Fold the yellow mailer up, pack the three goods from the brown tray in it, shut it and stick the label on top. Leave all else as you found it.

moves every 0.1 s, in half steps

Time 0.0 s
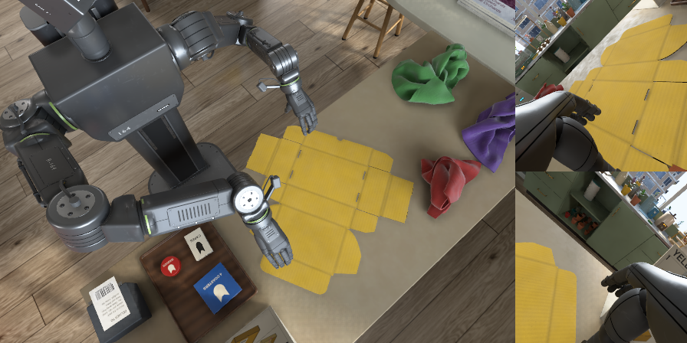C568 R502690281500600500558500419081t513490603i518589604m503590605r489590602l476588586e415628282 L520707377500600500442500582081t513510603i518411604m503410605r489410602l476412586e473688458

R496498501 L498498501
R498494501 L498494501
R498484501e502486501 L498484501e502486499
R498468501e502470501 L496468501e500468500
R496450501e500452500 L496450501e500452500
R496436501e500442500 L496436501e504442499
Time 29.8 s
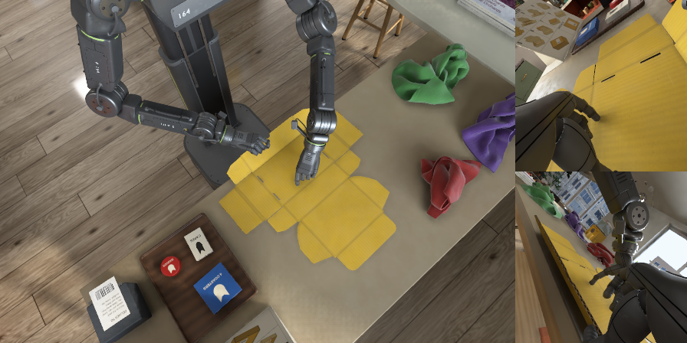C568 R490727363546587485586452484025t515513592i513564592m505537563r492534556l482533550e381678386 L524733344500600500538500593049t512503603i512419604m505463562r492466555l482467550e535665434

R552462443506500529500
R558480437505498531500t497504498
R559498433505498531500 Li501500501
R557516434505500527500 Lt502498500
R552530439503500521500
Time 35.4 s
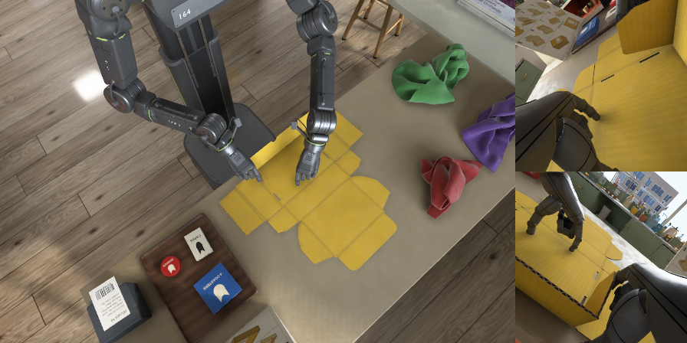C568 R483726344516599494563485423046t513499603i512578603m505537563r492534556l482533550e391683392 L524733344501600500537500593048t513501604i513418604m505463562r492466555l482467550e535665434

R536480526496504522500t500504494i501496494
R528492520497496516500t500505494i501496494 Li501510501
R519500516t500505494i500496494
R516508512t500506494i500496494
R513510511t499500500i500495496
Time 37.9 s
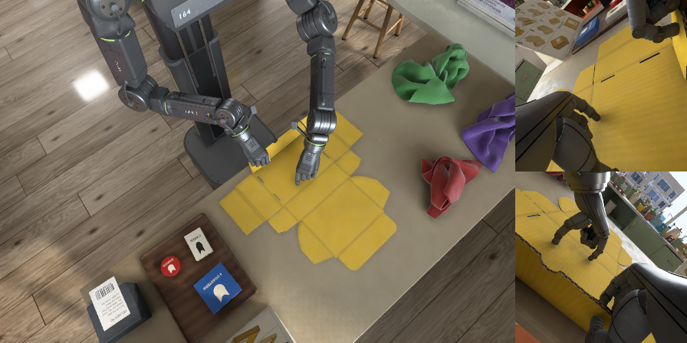C568 R491726352507599492564489424003t514524591i517542589m505537555r492534550l482533545e400685394 L524733344501600500537500593047t513501604i513419604m505463562r492466555l482467550e535665434

R504502497501496503500t500501499i500498499m500500501r500500501
R505502494503492504500t500499499i501500499l500500501
R506502492t500498499i500501499
R508498488t500501499i500499499 L500518504t500492502i501509503
R505476489502494501500t500501500i501500500 L505496509t500493502
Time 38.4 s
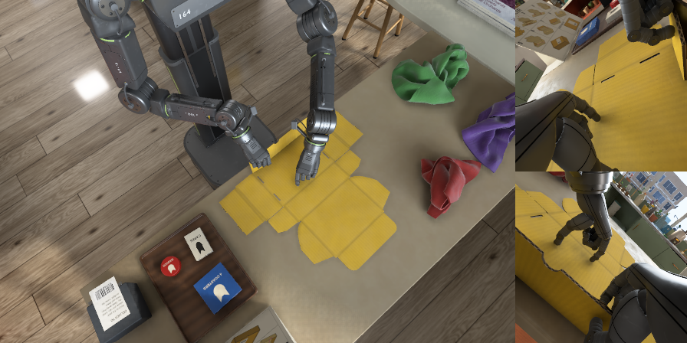C568 R492726352506600494567491426005t514523591i516543589m505538556r492534551l482533546e401685392 L524733344501600499537500593047t512501604i512420605m505463562r492466555l482467550e535665434

R504452491502488501500t500497499i501503500 L510468516t500490500i501511501
R506440492500482500500t499491499i499515501m500499503r500500501l500500501 L515444528499496502500
R509444495499478502500t498485499i499524501m500499504r500500503l500500502 L519422543495494502500t500497500i500501500
R516462494501470503500t498480504i495530500m500500504l500500503 L520424572490486502500t500508499i499491498e557490597
R527478491502464505500t499480509i496524507m500500503r500500503 L523432598485480504500t500510499i499490498
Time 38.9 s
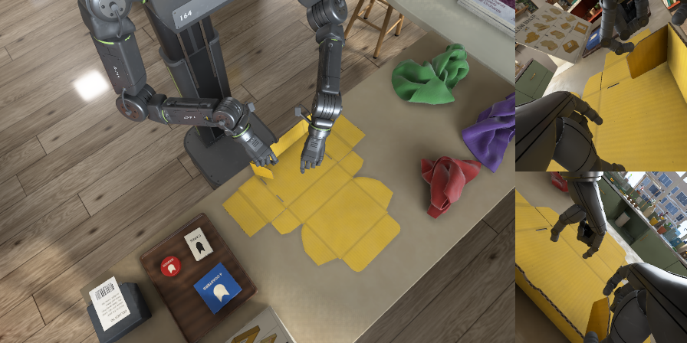C568 R494716350506600495577492437037t512504594i514571591m505537561r492533554l482533548e400684386 L528722351500600497533503594040t513497604i513424605m505463562r492466555l482467550e543665444

R537492484504456506500t500486512i497513513 L525442617482474505500
R542496483504454506500t502494509i500503512l501500501 L527446627479470507500
R543498481504452506500t500501504i500500506m500500501 L524450632477468506500
R540496482505452504500t500505500 L519456634478468505500
R540496482505452504500 L505474631479466503500
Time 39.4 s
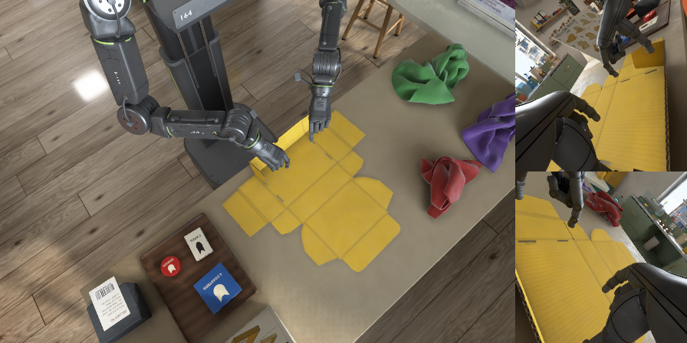C568 R502716346502600498593497464048t513498604i512580604m505536562r492533555l483533550e406680372 L533712376499598482512518598048t513502603i512420604m505463562r492466555l482467550e549663476

R540498482503454504500 L490494626478462500500
R539512484503456504500 L475514619478460500500
R538530485501458503500 L468524616476458499500
R535558488502462501500 L467528613477458498500
R529580490500468500500 L468530611479458497500
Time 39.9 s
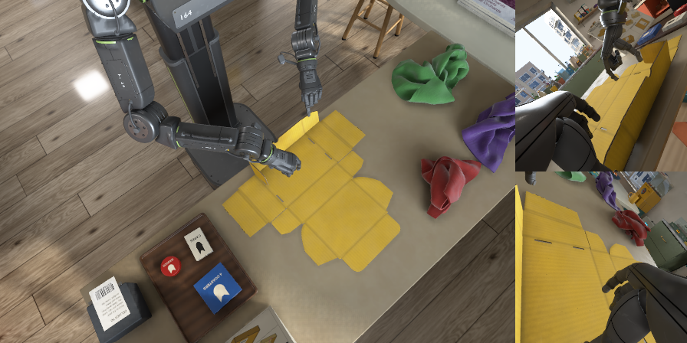C568 R510721343500600500600500493048t513498603i512580604m505537562r492533555l483533550e414675362 L529715398505594466486534593048t513502603i512420604m505463562r492466555l482467550e532664505

R519588494500478500500 L472528598484462497500
R510580498 L477524580488470497500
R502566501 L485516553493480496500
R500548500
R498528499
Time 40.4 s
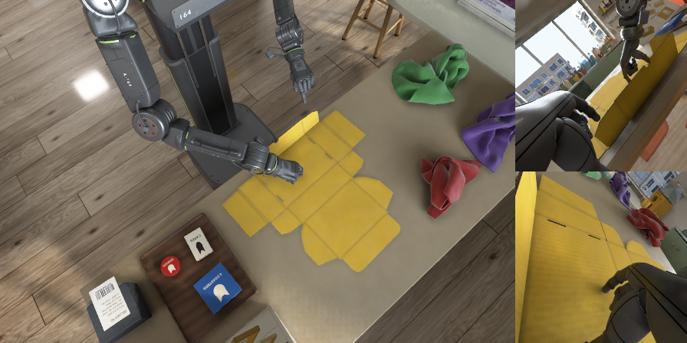C568 R513734343500600500600500500049t513497603i512580604m505537562r492533555l483533550e420674362 L525718411513591461472541587048t513502603i512420604m505463562r492466555l482467550e506665518

hold
hold
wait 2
Ri500501501
L502500496
L505500494
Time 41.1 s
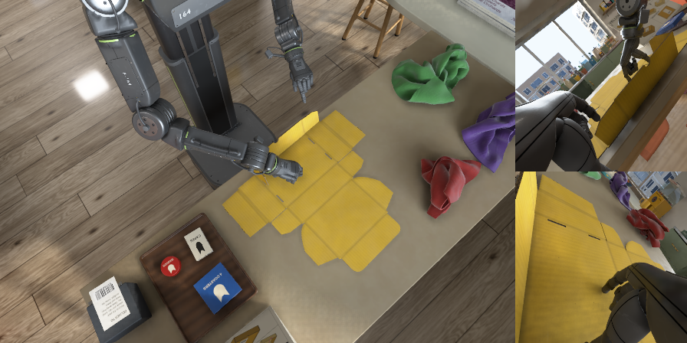C568 R512734343501600500600499501048t513497603i512580605m505537562r492533555l483533550e421674362 L525718411513591461471541587048t513502603i512420604m505463562r492466555l482467550e504665518

Ri501501500 L506502492
hold
Rt501502501i501502500
Rt500502501
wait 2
Rt500502500 L515518496498498499500
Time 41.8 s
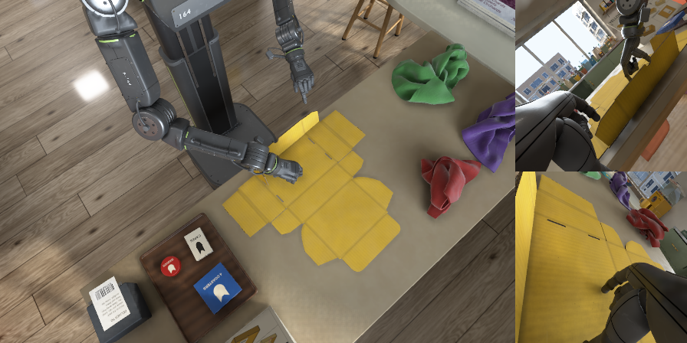C568 R512734343500600500600500500048t513498604i513580605m505537562r492533555l483533550e421674362 L526718410513591461471541587048t513502603i512420604m505463562r492466555l482467550e505666518

L527538495496496498500
Ri500503499 L534560490
L534572485498496499500
L535570475499496502500
R497520501 L536556462500492504500
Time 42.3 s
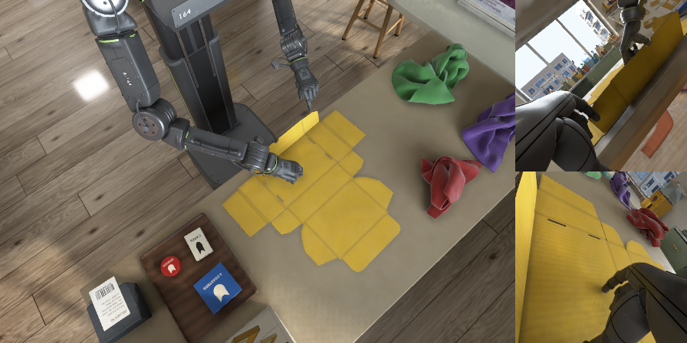C568 R512734343500600500600500500048t513498604i513580604m505537562r492533555l483533550e421674362 L531729409515590460470543585048t513502603i512420604m505463562r492466555l482467550e504670512

Rt500502500 L541532453505490512500
L543512448511488519500
L540498441515484523500
L531490433518480527500
Rt499502499 L516484426518476527500
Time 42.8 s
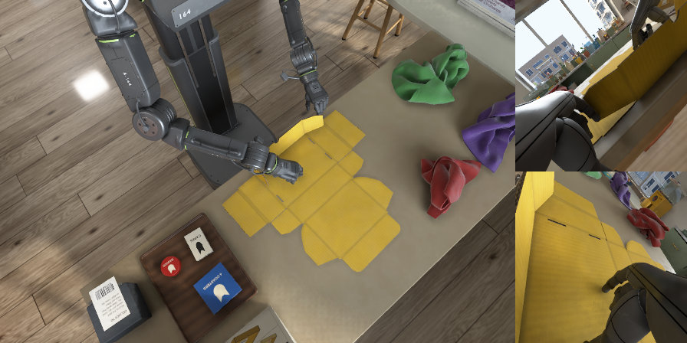C568 R512734343500600500600500500048t513498604i513581604m505537562r492533555l483533550e421674362 L538733400508593465459535584048t513502603i512420604m505463562r492466555l482467550e513675502

L498480421516474526500
Rt498502499i500502500 L480476423516472517500
Rt498502500 L466470428518470509500i500498500
L457466437521468499500i501498500
Rt498503501 L455466447523470494500t500498499i501502497
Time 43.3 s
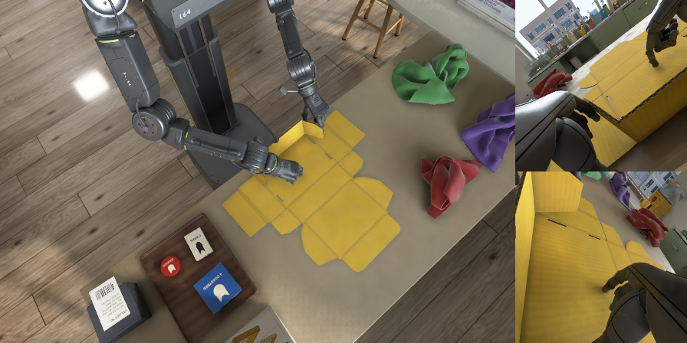C568 R512734343500600500600500500049t512498603i512581604m505537562r492533555l483533550e421674363 L536729386501597477440519578048t513502603i512419604m505463562r492466555l482467550e508683486

L460472458524484492500t500495494i500505494e454520431
L467480468521498493500i500505494e494508448
L476492477516504494500t500496494i500504494e520502468
L482502482t500495494i500504494e523500480
L486508487t500495494i500504494
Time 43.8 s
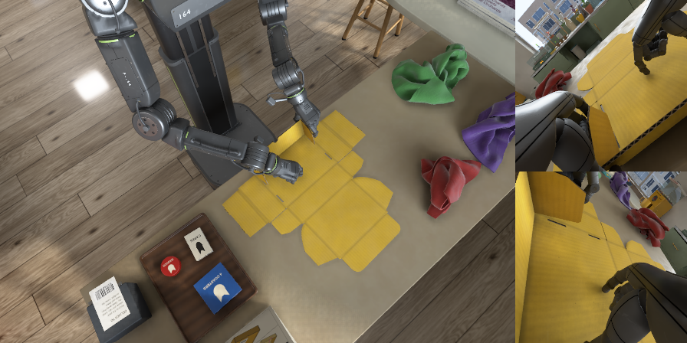C568 R512734343500600500600500500048t513498604i512581604m505537562r492533555l483533550e421674362 L528724379507599492435511575038t513496596i512427596m505463562r492466555l482467550e504685475

L488510488t500500501i500505496
L488510488t501502502i501505498
Ri501502500 L486510487i501504499
L487508489i501505500
L490506493i501505500e508498497
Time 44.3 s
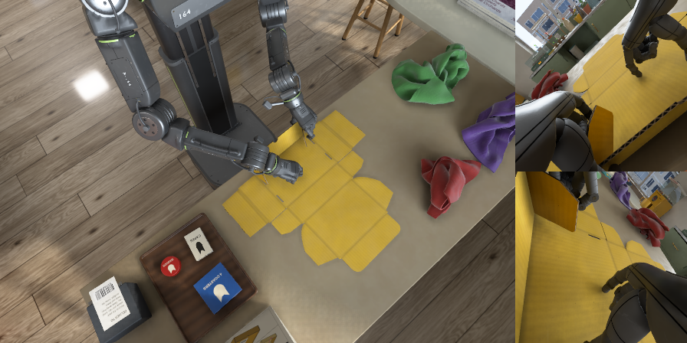C568 R512734343500600500600500500048t513498604i513581604m505537562r492533555l483533550e421674362 L526726377507599492435511575034t513496596i514435591m505463562r492466555l482467550e503685473

Rt498503500 L491504496i500505500e518498500
L491502496i500505500e521496499
Rt498504500 L491500496i500505500
L492500494i501505500
L495500496i501505500
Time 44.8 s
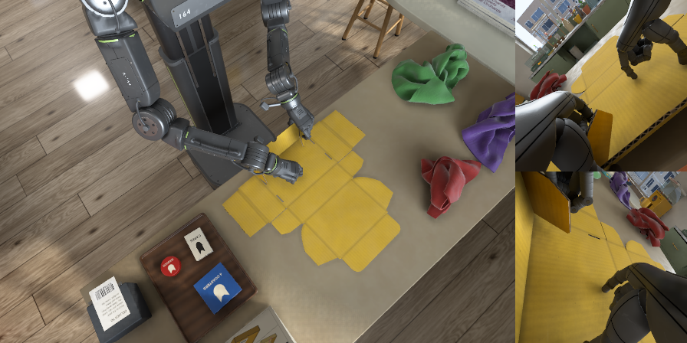C568 R512734343500600500600500500048t513498604i513581604m505537562r492533555l483533550e421674362 L524726376507599492435511575031t513496596i514442592m505463562r492466555l482467550e506685473

Rt498505501 L495500497t499499500i500501500
Rt499505501 Lt500486499i501508496m500500499r500500499l500500499
Rt499506501 L496500498t501478497i502513493m500500497r500500497l501500498
Lt501484498i502510495
Ri500502500 L497500496t501491496i501506498m500500497l501500498
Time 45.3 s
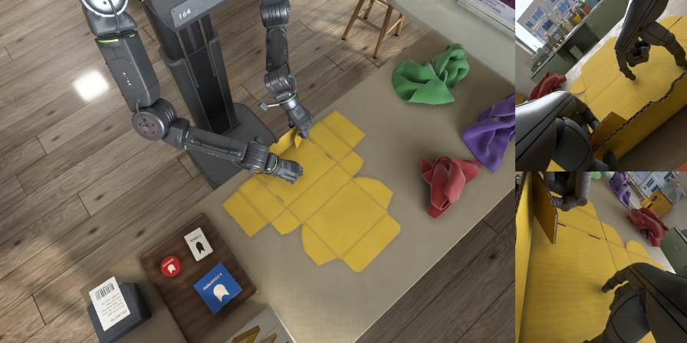C568 R512734343500600500600500500048t513498604i513581604m505537562r492533555l483533550e421674362 L523726376507599492435511575012t513483595i516452587m506463560r492466553l482467549e505685473

Rt499507500 Lt501497496i500503501m500500497r500500498l501500498
Rt499508500 Lt501496496i500503501r500500498
Lt501492496i501505498m500500497r500500498l500500498
Rt499508501 Lt501497498i500501499r500500498l500500498
L504500497t502489494i502511497m500500498r500500498l500500498
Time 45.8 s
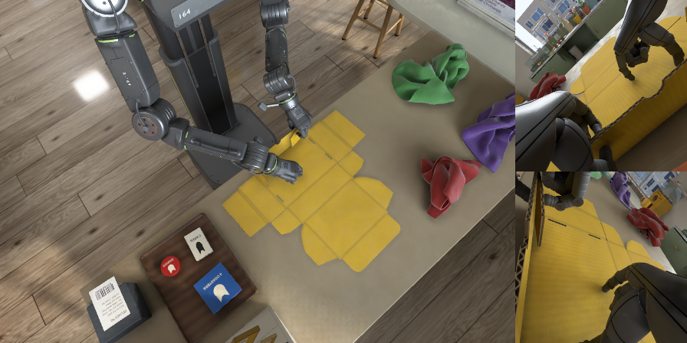C568 R512734343500600500600500500048t513499604i513581604m505537562r492533555l483533550e421674362 L522726376507599492435511575004t513477591i517458587m506463556r492466550l483467545e505685473

L504500497500502500500t502493497i501506499
Ri500501500 L504500495502504501500t500498499i500502499m500500501r500500501l500500501
Rt499509500 L504502495503508504500t499501500i500499499
L508502493t499502499i500498498
L509498491504506502500t499503500i500497499
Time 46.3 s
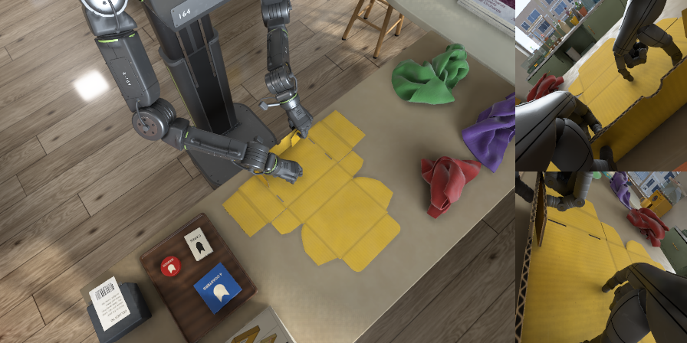C568 R512734343500600500600500500048t513499604i513581604m505537562r492533555l483533550e421674362 L523726376506600492437510577004t513477592i517458588m506463556r492466550l482467545e507685472

L511474492502508501500t500503500i500497500
L512448495500512500500t499505500i499492501m500500501r500500501l500500501
Rt499509500i500499500 L520434492498520499500t499510498i497482503m500501503r500500502
L531436486499526497500t498510498i497480503m500501504r500500503l500501502
L552446476498534495500t500507497i498487502m500500504l500500501
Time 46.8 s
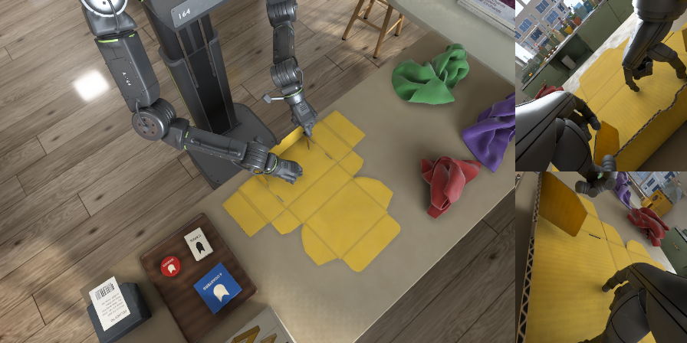C568 R512734343500600500600500500047t513499604i513582604m505537562r492533555l483533550e421674362 L525718374506600492443510582021t512487591i515444589m506463559r492466552l482467547e513684472

L565456472496540494500t501500499i499496501l500500501
L568464471496540494500t502496500r500500502l500500501
Ri500498500 L558474477496532494500t502495500i500501501
Ri500498501 L539484484497522496500l500500502
Rt500510500
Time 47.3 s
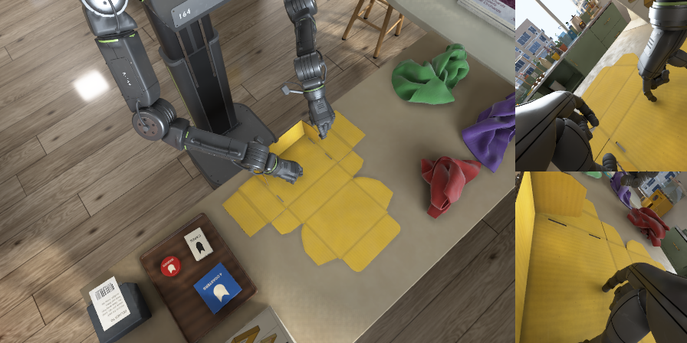C568 R512734343499600500600501500047t513499604i513582604m505537562r492533555l483533550e421674362 L537710369508599488467514593024t514486591i513436591m506463562r492466555l482468549e527678470

Lt499499500
hold
hold
Rt499510500i499497500
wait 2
Ri500497500 L502504501
hold
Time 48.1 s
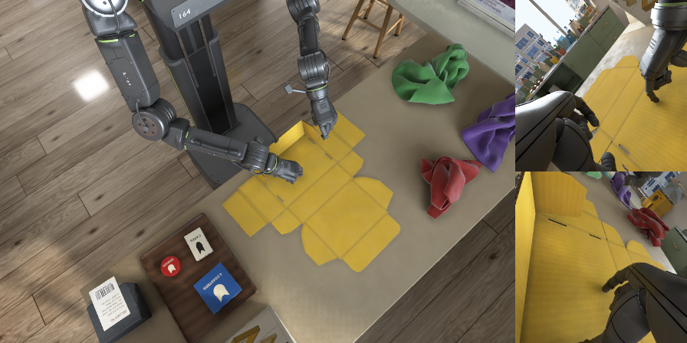C568 R512734343500600500600500501047t513499604i512581604m505537562r492533555l483533550e421674362 L537709369508599488469514594023t513485591i513436592m506463562r492466555l482468550e529678471

hold
Ri500496501 L501502498
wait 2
R499492502t499507502i500499502 L521502488498510499500
R498466499501500498500t500504501i500498501 L545502477497522496500
R499440488500502496500t500503496i500491491 L573502464494534495500
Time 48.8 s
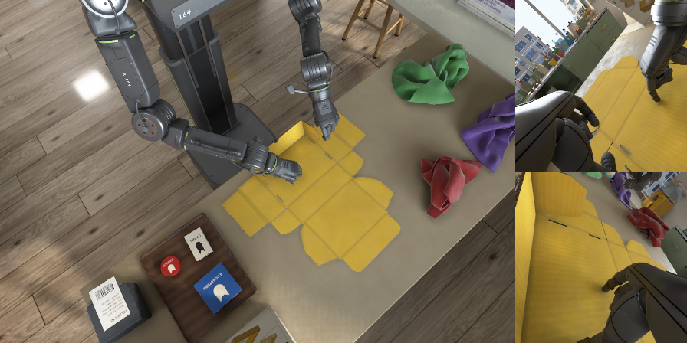C568 R512733343499600500600501500045t512502605i512582605m505537562r492533555l483533550e420674362 L539710368508599487471515594023t513485591i513436592m506463562r492466555l482468550e531677470

R497424474497504492500t500505488i500489486 L588504461492540494500
R491428446495510488500t500506486i500491487 L603516461491538496500
R487438418493514483500t500508490i501492494 L613536464491534496500
R486448391492518480500i501497499 L619560471493522496500
R484456379493520479500i500497500 L615576478
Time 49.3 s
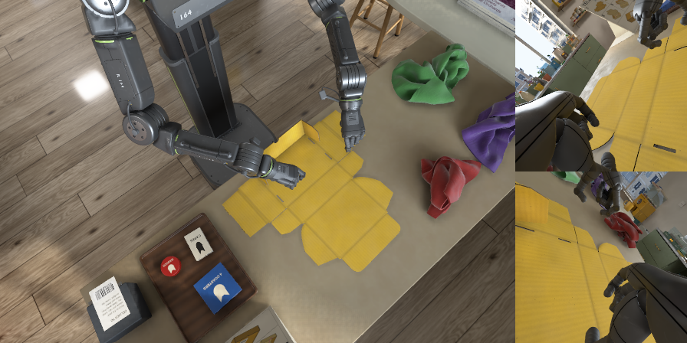C568 R511719331508600497600492494026t513512591i513565591m505537562r492533555l483533550e415671357 L559715359507598481498519598023t513485591i513436592m506463562r492466555l482468550e545666463

R482470373492520480500t501505499i501495499 L603584486
R477488373492518480500t501514497i502486495m500500498r500501498l500500498 L585582490
R473522382492512485500t500501500i500498500m499500500r499500500l500500501 L556578494
R470552392494508490500t500497501i499505502m500500501r500500501l500500501 L529568494
R469574409m500500501 L508548497
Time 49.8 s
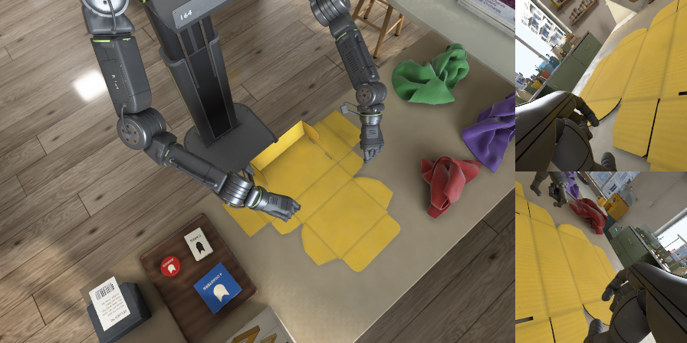C568 R508719306519598491597480484018t513518590i514560591m505536562r492534555l482533550e416667352 L576731357507598479499521598023t513485591i513436592m506463562r492466555l482468550e545664450

R473580427 L500528500
R483578454i500501500 L499510502
R492570480
R499556497 L496506500
R504540506 L494512499
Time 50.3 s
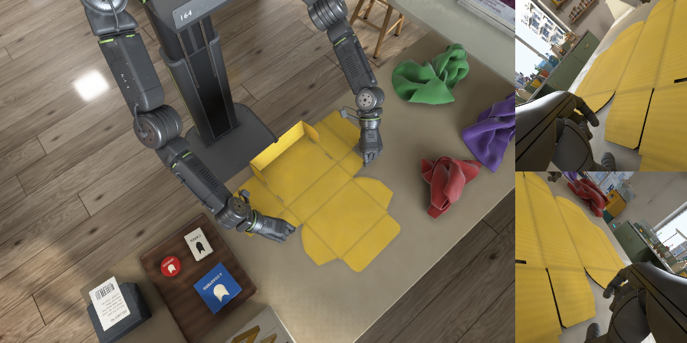C568 R505733296520598490596479484022t513515591i513564592m505537563r492534556l482533550e428664352 L576735356507598479499521598023t513485591i513436592m506463562r492466555l482468550e543665448

R505524512 L491514496
R509512513 L489510495
R511506514 L485508490t501500501
R513506515 L484506488t502500501
R512504512t502499501 L486506489t503500501
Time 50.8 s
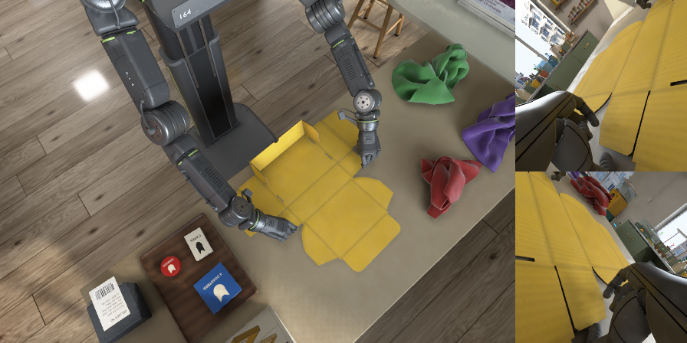C568 R506737298519598490596479484022t512516590i513564592m505537563r492534556l482533550e433663353 L574736355507598480499521598022t511485590i513436592m506463562r492466555l482468550e542665445

R507504512 L487504494
R502504514t503499501 L485504499t504500502
R494504522501502498500t504499501 L481506506
R482504533t506499501 L473506518498502499500t507500502
R468504547501504498500t507499501 L463506531497504501500t508500501
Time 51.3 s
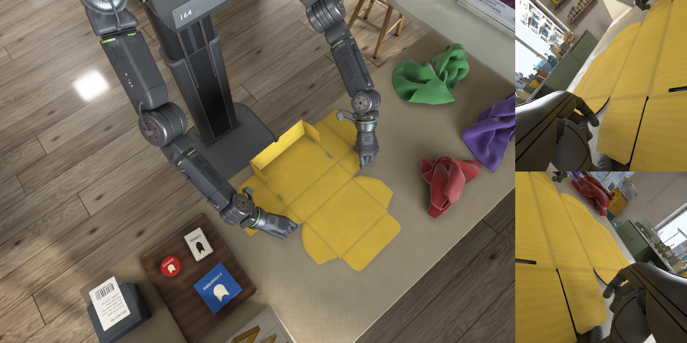C568 R506737299519598489596480483022t509515590i513564592m505537563r492534556l482533550e429666354 L573736355508598480499520598023t508485590i513436592m506463562r492466555l482468550e542666447

R458504559t508499501 L453506542t510500502
R452504566501504498500t509499501 L449506546499504502500t511500502
R454504567t510499501 L449506546499504502500e504508560
R459506562503504499500t510500501 L453506542499504502500t511500501
R468506551 L459506533t511499501
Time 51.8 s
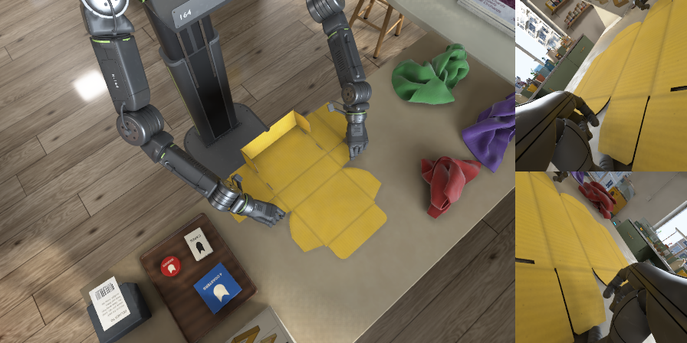C568 R498736308518598488596480481024t511514591i513564592m505537563r492534556l482533550e411672358 L566736363508598480502520598024t510486591i513436592m506463562r492466555l482468550e544667459

R478506540t510501500 L468508524499502502500t512499501
R488506530 L476508513t512498500
R498506521t511502500 L480508504t511498500
R504502515 L484504501t511497500
R505498513t511503500 L485498499
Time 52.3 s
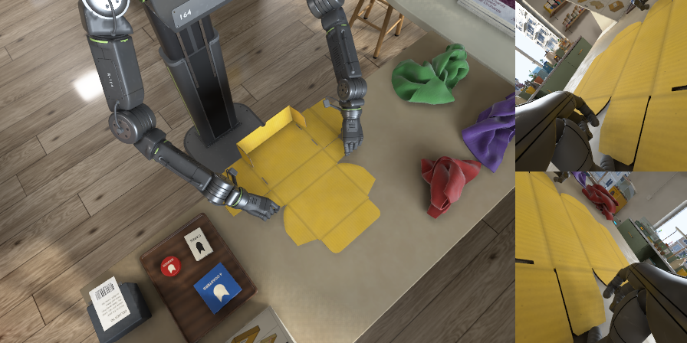C568 R494736313518598489596480480025t511513591i513564592m505537563r492534556l482533550e406673360 L562736367507598480504520598025t511487591i513436592m506463562r492466555l482468550e544668463

R506488514501502498500 L486490497t511496500
R507478512t511505499 L485478495
R513464515t511506498 L482464491t511494499
R518452518t510508497 L480452486t510492497
R525448526t510509497 L471448481t510490497
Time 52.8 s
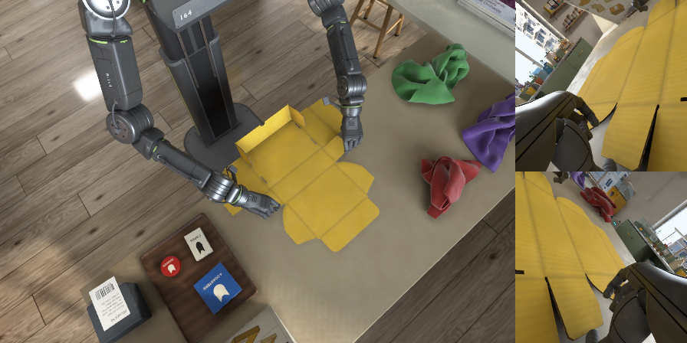C568 R494733314518598488596480480027t511510592i513564592m505537563r492534556l482533550e403673361 L562732367507598480504520598028t511490593i513436592m506463562r492466555l482468550e544667466

R533446532t511510496 L464448474t511489496
R542454536t511510496 L456452467t512489496
R551462541t511510497 L449462459
R559478544t510508498 L445478453
R561494543 L444494450
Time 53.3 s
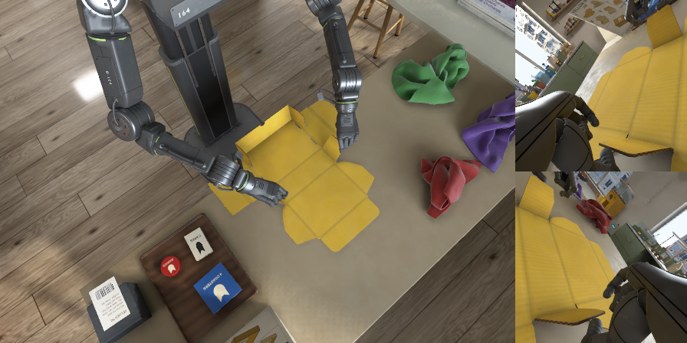C568 R501720320518598489596480480018t517520587i513564592m505537563r492534556l482533550e406674362 L554720361507598479504521598018t516480588i513436592m506463562r492466555l482468550e543668464

R565514541t504501501 L446518447t505498501
R567532537t500498502 L449536446t500502502
R563542540t499497502 L447544450t499503502
R554552544t499496502 L444550459t499504502
R542556538t498496502 L451556469t498505502
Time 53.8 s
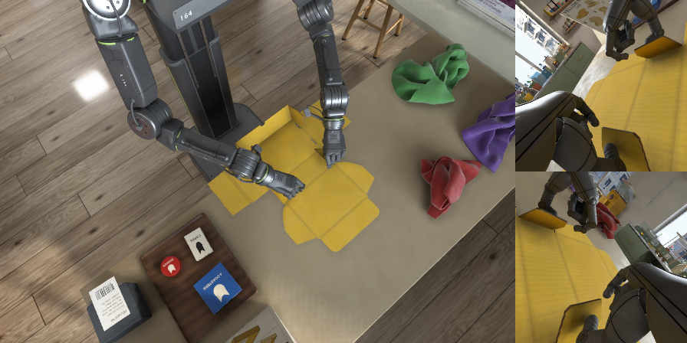C568 R514727328518598489596480479018t520519589i513564592m505537563r492534556l482533550e416677367 L544727351506598479503520598018t520481589i513436592m506463562r492466555l482468550e535673455

R531554528t496496502 L465556476t496505501
R519538516t495497501 L480540486t495504501
R509522509t495497500 L490522493t495502500
Rt496498500 Lt496501500
Rt497499500 Lt497501500
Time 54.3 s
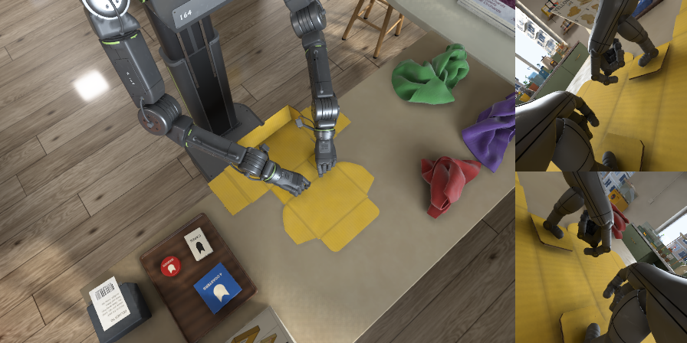C568 R518734331518598489596480480023t514515590i513564592m505537563r492534556l482533550e422678369 L539734348506598479503521598023t514485590i513436592m506463562r492466555l482468550e530675450

Rt498499500
Lt498501501
Rt500499500
Lt499501501
R496484505t501500501 L495488506502500501500t498508502i499494500
R490456511499498497500 L485462513505500503500t496515508i499488507
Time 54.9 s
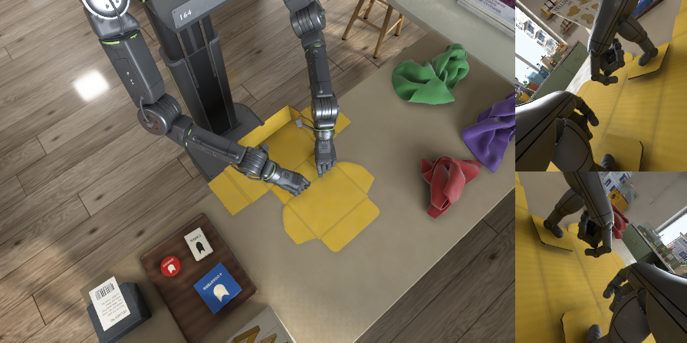C568 R518733332518598489596480479023t512514591i513564592m505537563r492534556l482533550e422678369 L539733348506598480503520598029t512489592i513433592m506463562r492466555l482468550e530675450

R487424518500496496500t502500501 L470436525509498504500t496521511i499484513
R481400524499494493500t502500500 L456414541511492505500t499521509i500483511
R470396525499492493500 L443412561510484507500t503517502i501488504
R452406521499490493500t500501500 L432418580508474506500t506507500i501494500
R425430512500490491500 L426428597506466505500t503500501
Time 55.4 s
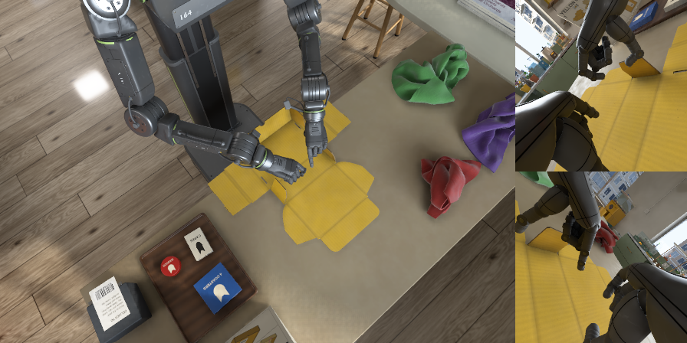C568 R512715335523597489596475484023t514515591i513564592m505537563r492534556l482533550e412679369 L529718358504599486494514599064t513514602i513412604m506463562r492466555l482468550e528678460

R394456504502488487500 L422432604505462504500t501497502
R368476496503488486500 L421440608505458504500
R352486492503486484500 L417450606503456504500t499498501
R349496491503486484500 L419472598501456503500
R349508491504486482500 L421496588499458502500
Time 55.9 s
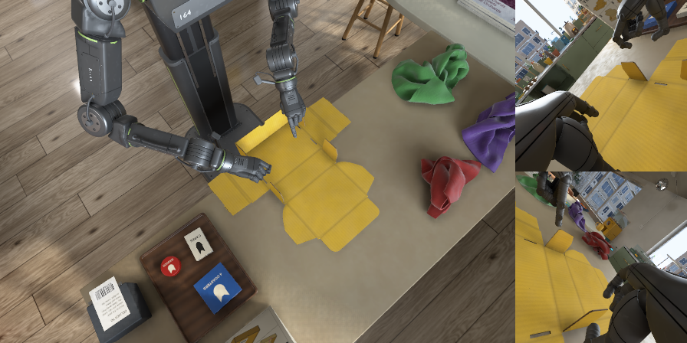C568 R489711335532594492594467491023t514515591i513564592m505537563r492534556l482533550e385671365 L514708377504599489468512594061t513511603i513411604m506463562r492466555l482468550e512683477

R351528494505486485500e370406474 L434524570497464501500
R355548492505488485500e398434508 L452552548498472499500e428500547
R362564491505490485500 L471576528498480499500e452498530
R368574491503490484500 L485592513
R383580494503492481500 L496598505500492500500
